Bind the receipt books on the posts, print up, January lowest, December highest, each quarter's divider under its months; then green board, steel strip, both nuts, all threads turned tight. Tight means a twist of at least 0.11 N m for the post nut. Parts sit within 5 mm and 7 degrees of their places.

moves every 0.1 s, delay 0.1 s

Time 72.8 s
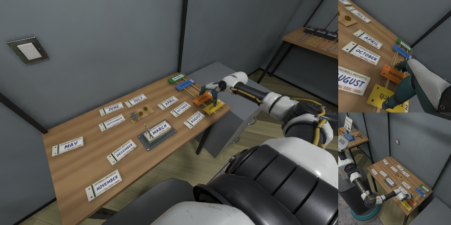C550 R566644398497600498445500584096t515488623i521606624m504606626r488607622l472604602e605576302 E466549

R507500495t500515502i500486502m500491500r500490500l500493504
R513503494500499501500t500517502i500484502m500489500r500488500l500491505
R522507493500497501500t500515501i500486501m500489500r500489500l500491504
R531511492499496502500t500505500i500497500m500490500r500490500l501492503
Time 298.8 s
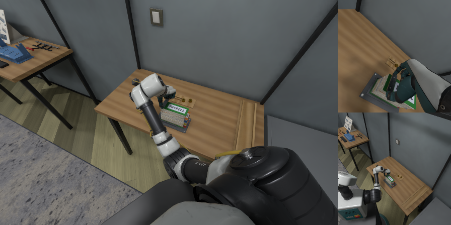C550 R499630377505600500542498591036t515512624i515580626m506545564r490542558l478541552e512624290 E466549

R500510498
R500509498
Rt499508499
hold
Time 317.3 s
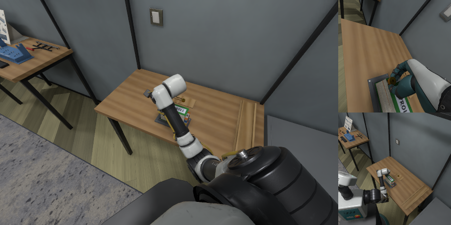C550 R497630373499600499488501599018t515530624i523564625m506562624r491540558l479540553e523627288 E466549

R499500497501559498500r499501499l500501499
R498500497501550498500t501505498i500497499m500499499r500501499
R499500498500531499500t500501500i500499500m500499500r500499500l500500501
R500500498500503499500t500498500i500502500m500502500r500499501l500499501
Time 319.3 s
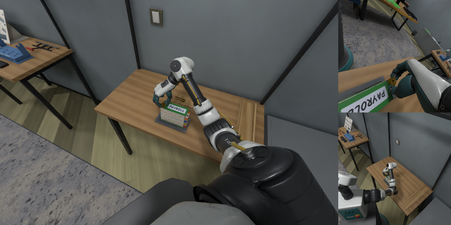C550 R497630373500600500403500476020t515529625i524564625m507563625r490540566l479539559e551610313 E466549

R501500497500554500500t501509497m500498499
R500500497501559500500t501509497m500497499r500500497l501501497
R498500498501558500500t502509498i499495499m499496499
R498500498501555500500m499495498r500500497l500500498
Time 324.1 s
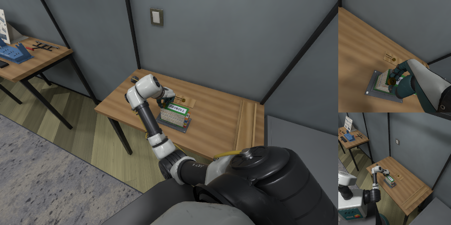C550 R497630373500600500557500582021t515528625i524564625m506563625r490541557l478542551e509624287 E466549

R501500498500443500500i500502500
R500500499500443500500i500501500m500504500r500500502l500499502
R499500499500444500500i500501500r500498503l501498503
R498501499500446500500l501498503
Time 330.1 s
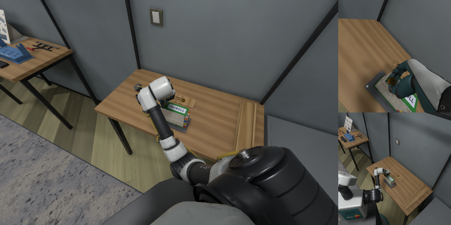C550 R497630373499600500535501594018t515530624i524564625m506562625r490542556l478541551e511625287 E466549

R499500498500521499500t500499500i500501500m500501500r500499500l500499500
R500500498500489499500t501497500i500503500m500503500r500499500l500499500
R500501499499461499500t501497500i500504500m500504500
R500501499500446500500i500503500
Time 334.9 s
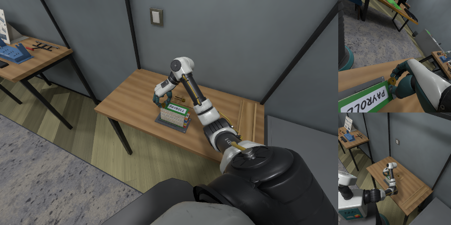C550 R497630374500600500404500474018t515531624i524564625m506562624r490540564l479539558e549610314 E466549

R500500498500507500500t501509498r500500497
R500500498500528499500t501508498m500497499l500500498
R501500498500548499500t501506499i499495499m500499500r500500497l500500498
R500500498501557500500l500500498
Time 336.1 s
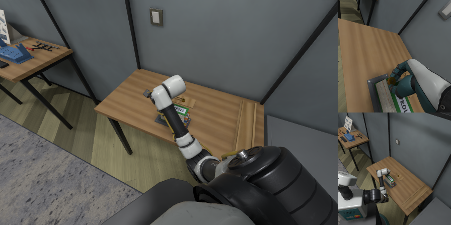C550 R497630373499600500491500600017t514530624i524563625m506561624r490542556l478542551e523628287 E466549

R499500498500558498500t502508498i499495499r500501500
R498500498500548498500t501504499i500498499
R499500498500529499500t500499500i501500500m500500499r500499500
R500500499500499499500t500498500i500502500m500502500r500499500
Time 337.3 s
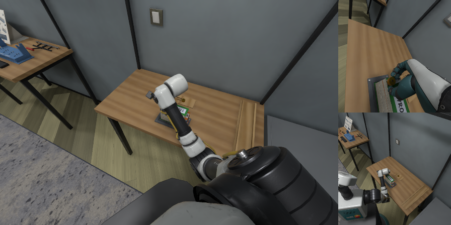C550 R497630374501600501445500584029t514525624i524568625m506568625r490542560l478540555e546624295 E466549

R499501498499445501500m500501500r500501503l501499503
R499500499499443501500t501503500i500497500m500497500r500499505l500500503
R499500500499441501500t500505500i500495500m500496500
R499499500499441501500
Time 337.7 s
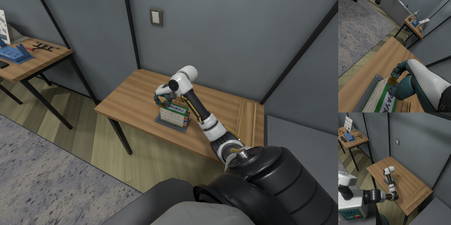C550 R497630374501600500403501522026t515526624i524567625m506567625r490541565l478539559e555613308 E466549

R499499499499457501500t500504500i500496500m500497500
R499499498500482501500t500501500i499498500m500499500
R501500497500514500500t501505498i499497499m500498499r500500498l501500498
R502500497500540499500t501508498i499497499m500498499r500500497
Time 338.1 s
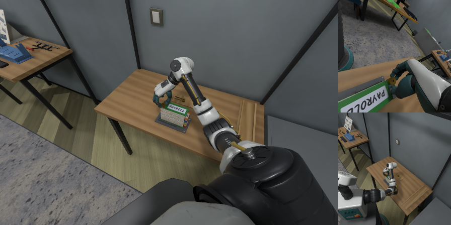C550 R497630374500600500403500477020t515529624i524564626m506563625r490540566l478539560e551610312 E466549

R501500497500555500500t501508498l501501497
R500500498501559500500t501509498i499493498m500495498r500500497
R499500498501557500500t502508498i499492498m500494498r500500497l501500498
R499500498501555500500r500500497l500500498
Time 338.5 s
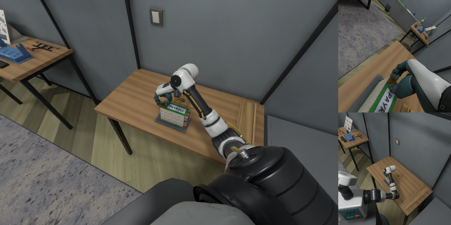C550 R497630373500600499412501547018t515532624i524565626m507564625r490540563l479540557e554619301 E466549

R499500498501553500500r500500497l500500498
R499500498501553499500t501509498l500500498
R499500498500552499500r500501497l500501498
R499500498500554499500
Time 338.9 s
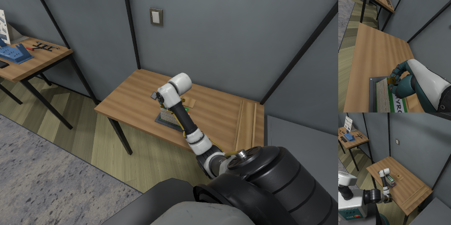C550 R497630373499600500466500594017t515531624i524564625m507562624r490540560l479540554e532627290 E466549

R499500498500557499500i499494498m499497499r500501498l500501498
R499500497500558498500
R498500498501554498500t501507498i499496499m500498499
R499500498501536499500t501502500i500499500m501499500l500500501
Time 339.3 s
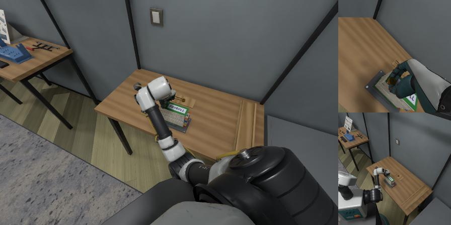C550 R498630373499600499541501591017t515530624i524563625m506561624r490541557l478541552e510624287 E466549

R499500498501512499500t501499500i500501500m501501500r500500501
R500500499500479500500t501497500i500504500m500503500
R500500499499455500500t501496500i500505500m500505500
R500500499500443500500
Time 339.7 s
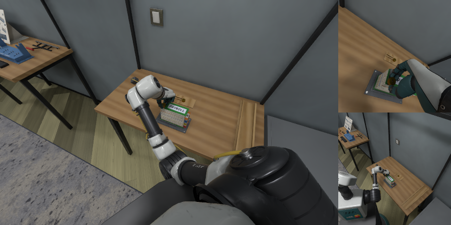C550 R498630373500600500544500590022t515528624i524566625m507564624r490541558l478541553e514626286 E466549

R499500499500442500500r500499502l500500501
R498501499500443500500m500502501l501498502
R498501499500446500500l501499502
R498500498500447501500r500500502l501499504
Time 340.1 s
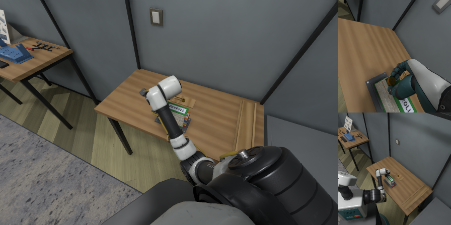C550 R497630374501600500468501595028t515525624i524569626m507567625r491540560l479540554e536627292 E466549

R499500498499447501500m500501500r500500502
R499500498499446501500l500499504
R499500499499444501500r500500502l500500502
R498499499499441501500t500505500i500494500m500495500r499500504l500500502
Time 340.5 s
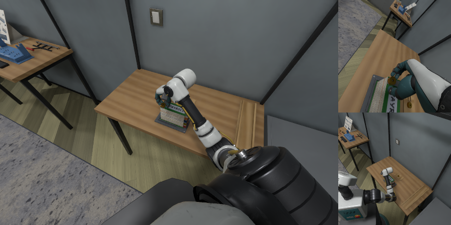C550 R497630374501600500413501549029t515525624i524569626m507568625r491540562l479539558e555617303 E466549

R498499499499439501500
R498499499499450502500t500505500
R499499498499472501500t500502499i499499499m500500499
R500499497500490501500t500506498i499498499m499499499r500500498l500500498
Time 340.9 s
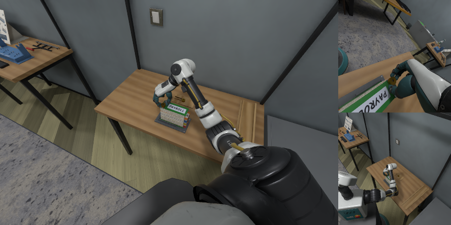C550 R497630374500600500403500478020t515529625i524564626m507563625r490540566l479539560e549610314 E466549

Rt501510497i499496498m499498498r500500497
Rt501508498m500498499l501500497
R499500498500503499500t502508498i499495499m500497499r500500497
R499500499500521499500r500500497l501501497
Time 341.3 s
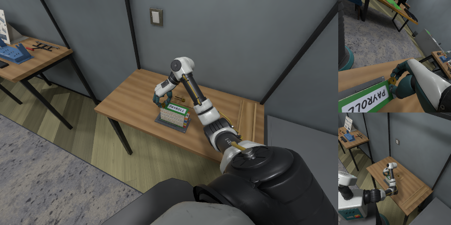C550 R497630373500600500403500474018t514531624i524564625m506563624r490540563l479539557e549610314 E466549

R500500498500543499500
R501500497501556500500t501509498i500495499r500500497l500500498
R501501497501558500500i500494499m500497500r500501497l500500498
R499501498501557500500i499493498m500496499l500500498
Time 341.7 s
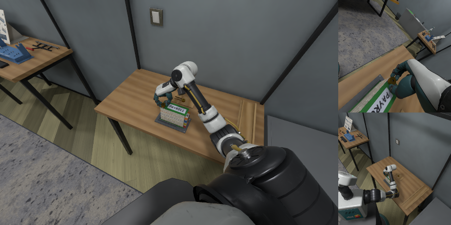C550 R497630373500600500405500531017t514532624i524564626m506563624r490540560l479540555e557616303 E466549

R499501498501554500500t502508498r500501498l500501498
R499500498501552499500
R499500498500552499500
R499501498500553499500r500501499l500501498
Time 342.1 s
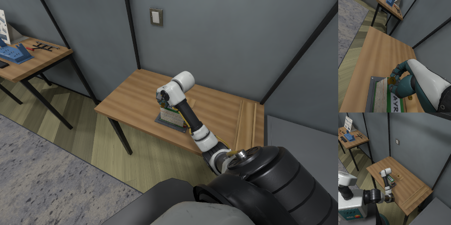C550 R497630373499600500452500587017t515531624i524564625m506562624r490541557l478541552e538627292 E466549

R499501497500554499500
R499501497500556498500
R499501497500558498500t502510497r500501499
R499500497500552498500t501506498i499496499m500498499
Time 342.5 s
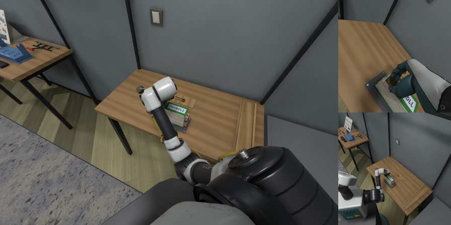C550 R497630373499600500525501597017t515531624i524563625m506562624r490542556l478542551e513626286 E466549

R499500498501534499500t500502500i500499500m500499500r500500501
R500500499500509499500t500498500i500502500m500502500r500499501
R500500499500477500500t500497500i500504500m500504500
R500500499500453500500t501497500i500504500m500504500
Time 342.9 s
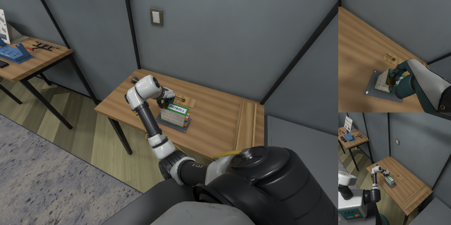C550 R498630373500600500557500582020t515529624i524564625m506563624r490542557l478542551e510624287 E466549

R500500499500443500500m500503500
R499500499500442500500t500498500m500502500r500500502l501498502
R498501499500443500500m500502501r500499503
R498501499500446501500m500503501r500500502l501498502
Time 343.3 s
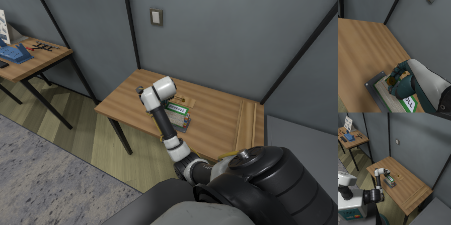C550 R498630374501600500485500599026t515526624i524568625m506566624r490541558l478541552e530628290 E466549

R498500498499447501500r500500503l500499502
R498499498499447501500r500500504l500500504
R498500498499445501500l500500504
R499500498499442501500r500500503l501499503
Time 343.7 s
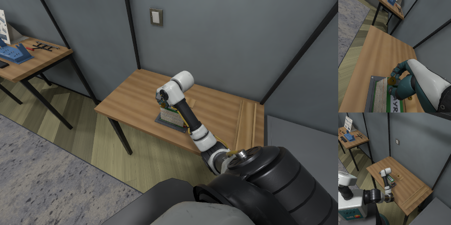C550 R497630374501600500422501563028t515526624i524568625m506568625r490541562l478539555e553619301 E466549

R499500499499441501500t500504500i500495500m500496500r500499503l500500504
R499499499500440501500
R498498499500451502500t500504500i500495500
R498498498499474502500t500501500i500498499m500501500
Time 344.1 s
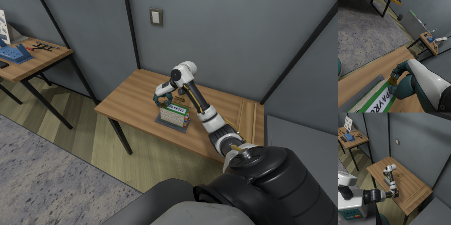C550 R497630374501600500401501488021t515529624i524565626m506565625r490540565l478539559e550610313 E466549

R500500498500504500500t500504499i499497499m500499500r500500499l501500499
R501500497500533499500t501507498i499497499m500498499r500500497l501500497
R502501497501552499500
R500500498501558500500t502507498i499495499m500497499r500500497l501500497
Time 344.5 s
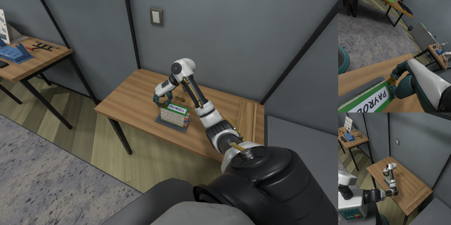C550 R497630373501600500400501503019t514530624i524564625m506564625r490540564l479539558e556613308 E466549

R499500498501557500500i499494498r500500497l501500498
R499500498501555500500t502507498i499492498m500495499l500500498
R499500498501553500500t502508498m500496499r500500497l500500498
R499500498501552500500l500500498
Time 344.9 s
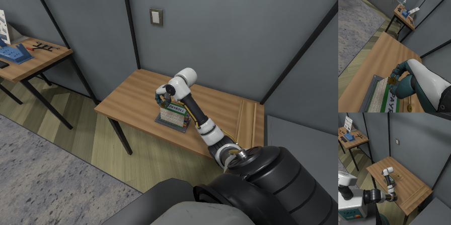C550 R497630373500600500431500572018t515531623i524564625m506563625r491540561l479539555e547624296 E466549

R499500498501552499500t502509498r500501497l500501498
R499501497500554499500l500501498
R499500497500555499500
R499500498500558499500m500498499r499501499l500501498
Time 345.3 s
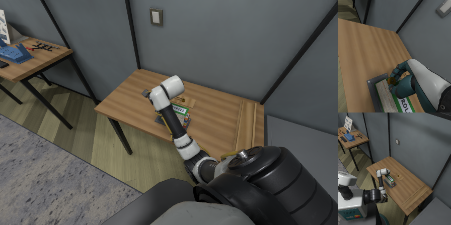C550 R497630373499600500497500600017t515531624i524563625m506562624r491540558l479540553e521627287 E466549

R499501498500557498500t501508498i499495498
R498500498501543498500t500504499i500498499m500499499l500501500
R499500498501521499500t500499500i500501500m500501500r501499501l500499501
R500500498500491500500t501497500i500503500m500503500l500499501
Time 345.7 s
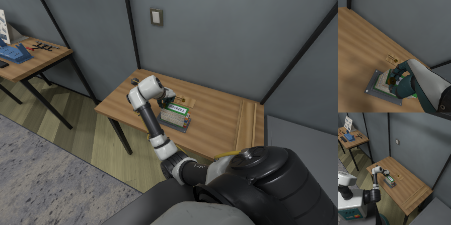C550 R497630373500600500559500580018t514530624i524563625m506562624r490541557l478541552e508623287 E466549

R500500499499466500500t501497500i500504500m500504500
R500501499500452500500t501498500
R500500499500448500500i500503500r500500502l501500502
R499500499500448500500t500499500m500502501l501498503
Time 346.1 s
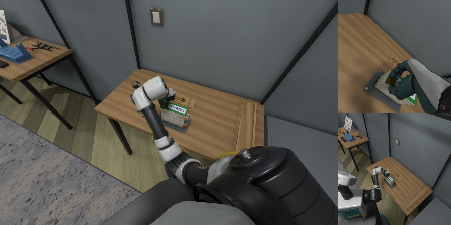C550 R498630373500600500519500598025t515527624i524567625m506566624r491540558l478540552e520627287 E466549

R498501499500447500500
R498501499500448500500m500503501r499500502l500500502
R498500499500448501500t500502500i500497500m500498500r499500506l500500505
R499500498499449501500t500504500i500496500m500496500
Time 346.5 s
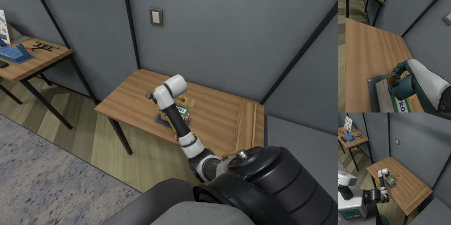C550 R497630374501600500448500586027t515526624i524569625m506568625r491540561l479539556e544625295 E466549

R499500498499450501500i500496500
R499499499499464501500t500503500i500496500m500496500
R499499499500485501500t500501500i499500500m500500499
R499501498500513500500t500504499i499498499m500499499r500500499l500501498
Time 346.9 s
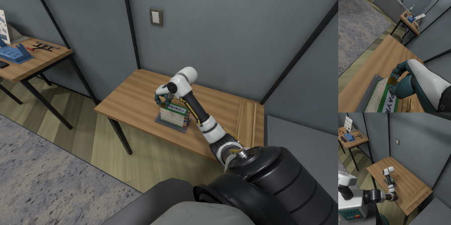C550 R497630373501600500410501544020t515529624i524565625m506563625r490540566l479539560e556617303 E466549

R500501498500536500500t501509498i499496499m500497499r500500497l501500497
R500501498500549500500l501500497
R499501498501553500500t502509498i499495499m500495499r500500497l501501497
R499501498501553500500i499493499r500500497l501500497
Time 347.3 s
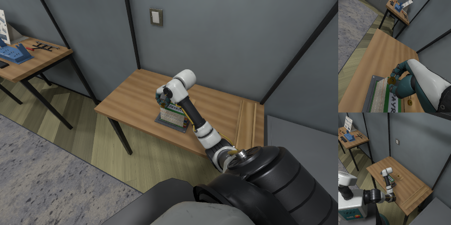C550 R497630373500600500441500581018t515531624i524565625m506563625r490540563l479539557e542625293 E466549

R499501498500553500500t501509497l500500498
R499501498500555499500r500500497l500500498
R498501498500554499500t501509498i499495499
R498500497501541499500t502504499i500498499m500499499r500500499
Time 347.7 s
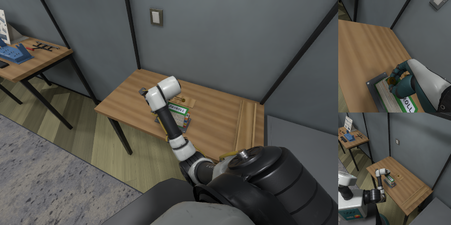C550 R497630373499600500509500600017t513531624i524563626m506562624r490540560l479539554e517627286 E466549

R499500498500523499500t503500500i500501500m500501500r500500502l501500501
R500501498500495499500t504498500i500503500m500503500r500500502
R500501499500468499500t502496500i499504500m500504500
R500501499500452500500m500504500
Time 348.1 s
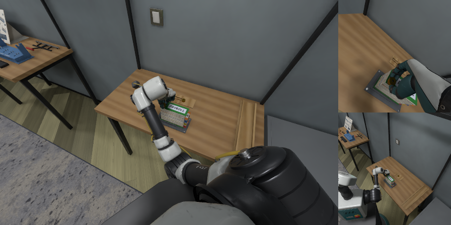C550 R498630373500600500526500596021t515529624i524566626m506563624r490540561l479540555e517627286 E466549

R500500499500447500500i500503500
R499501499500447500500m500503501
R498500499500448500500m500502501r500500501l500500501
R498500499499448500500r500500502l500500502
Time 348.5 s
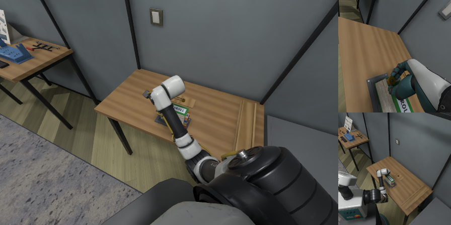C550 R497631373501600500456500590027t515526624i524569626m506567625r491540561l479540555e541626293 E466549

R498500499499447501500t500499501
R499500499499447501500r500500502l500500502
R499500499499446501500i500498500m500499500r499500504l500500503
R499499499499447501500t500505500i500494500m500495500
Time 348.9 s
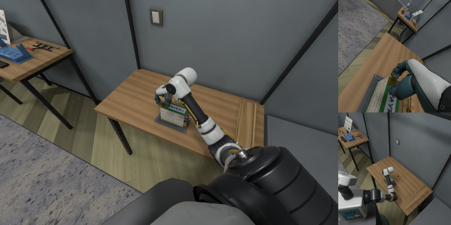C550 R497631373502600500407501538028t515525625i524569626m506568625r491540563l479539557e556615305 E466549

R498499499499447501500t500506500
R498499499499460501500t500502500i500499500m500499500
R499499498500478501500t501505499i499497499m500499499r500501499l500500499
Rt501509497i499496498m500498498r500500497l500500497
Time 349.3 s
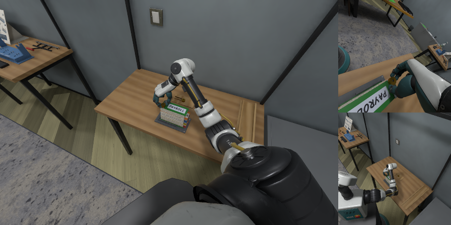C550 R497630373500600500403500476021t515529625i524565626m506564625r490540566l479539559e549610313 E466549

Rt501511496i499495498m500496498
Rt501509497r500500497l501501497
R499500498500506500500t501512497i499491498m500494499r500500497l501501498
R499500498500524499500t502518494i499488496m499492497l501501498
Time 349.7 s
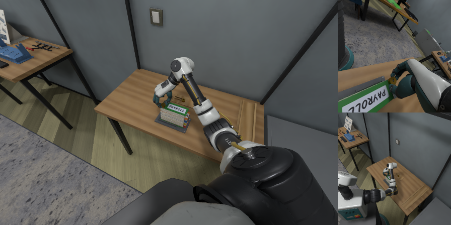C550 R497630373500600500403500474017t515532623i524565625m506563624r490540563l479540556e550610313 E466549

R500500498500538500500t502516495i499490497m500494498r500500497l500500498
R500500498500529500500t503516495m500494498l500500498
R500499499500512500500t506516495i498492498r500501497l500500498
R499500499500502500500t508518494i498490497m499491496l500501498
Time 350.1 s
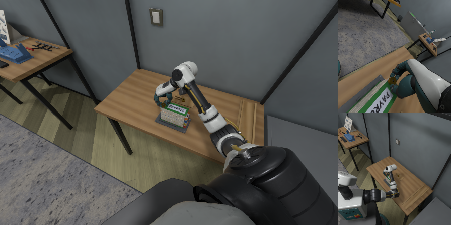C550 R497630374500600500401500512016t511532623i524563625m507563625r490540560l478541553e555613308 E466549

Rt509521493i498489497m499489496r500501498l500501498
Rt509524491i497488496m499489495r500501498
R499500497501509500500
R499500497501523500500i497487496m500491496r500501499
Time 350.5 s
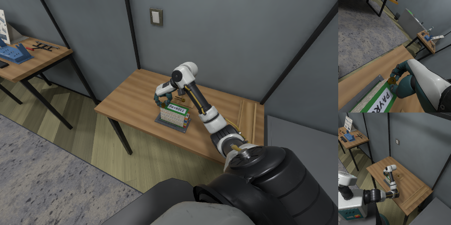C550 R497630374500600500401500513014t512533623i524563625m506561624r490541557l478542551e556613307 E466549

R500500497500525500500r500502499
R499500498500515500500
Rt512523491m500490495
hold
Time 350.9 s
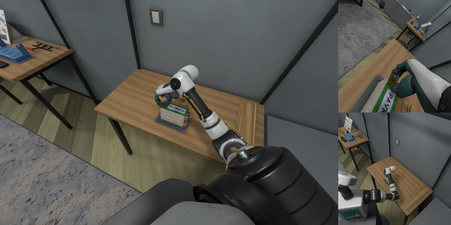C550 R497630374500600500407500538014t510533623i525563625m506561624r490543556l478542551e557616304 E466549

R499500498
hold
R499500498500504499500t512523491i496486494
R499500498500513499500
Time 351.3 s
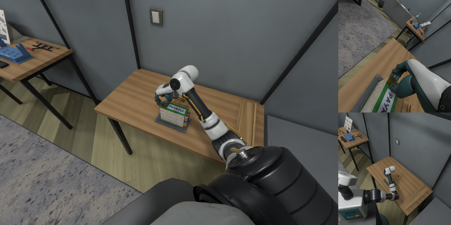C550 R497630374500600500408500539014t511533623i525563625m506560623r490543556l478542551e557616303 E466549

R499500498500517500500
R499500497500512500500
Rt513523491i497485495m499492497
hold
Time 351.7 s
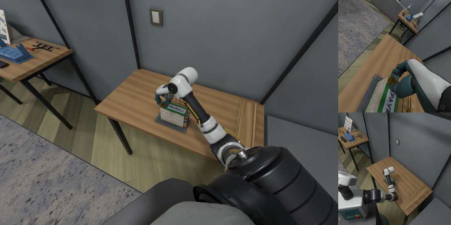C550 R497630373500600500415500552014t512533623i524564625m506560623r490543556l478542551e555618301 E466549

hold
Rt508514495i498490497m500496498
Rt501502500i500498500m501500500
Rt500498500i500502500m501503500
Rt500496500i500504500m500505500
R499500498t501496500i500504500m500505500
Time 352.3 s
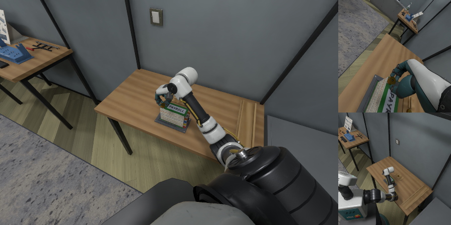C550 R497630373500600500415500553019t511530624i524566625m506562623r490543556l478542551e555618301 E466549

Ri500503500
Ri500499500m500502500
Rt501497500i500499500m500501501r500499502l500499502
Rt502497500m500502501r500498506l500499503
Rt502498501m501503502r500499505l501497504
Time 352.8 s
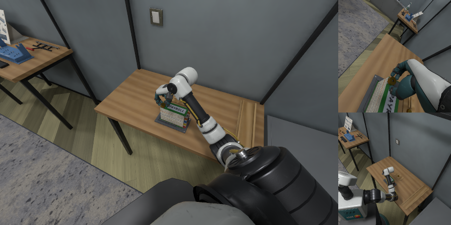C550 R497630373500600500415500553026t513526624i524568625m506566624r490542558l478541553e555618301 E466549

Rt502499501i500501500r500499503l501499505
Rr500500502
Rr500500502l500500503
R500499499r500500502
